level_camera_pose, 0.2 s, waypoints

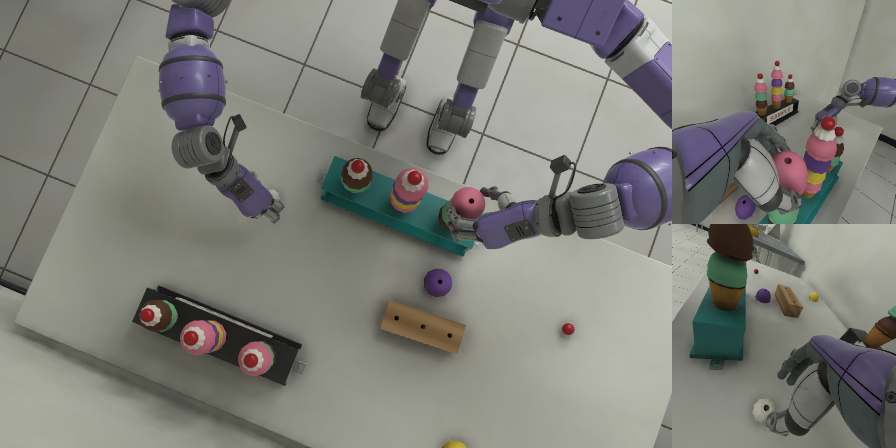R -146 1448 254, 14 99 10, 61 0 -79, 46, tips 15 16 124, 24 77 125, 6 77 125, -10 40 66. L 222 1221 198, -35 82 46, 79 0 62, 51, tips 13 -13 125, 24 -78 125, 6 -80 125, -10 -43 55. Base. Camera 2256, 0 99 13, 100 0 0
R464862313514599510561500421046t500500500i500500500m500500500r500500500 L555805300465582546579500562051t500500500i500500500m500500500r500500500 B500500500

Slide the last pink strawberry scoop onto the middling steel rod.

R463862313514599510561500421046r501500500 L555805299465582546579500562036t502488499i500506500m500506499
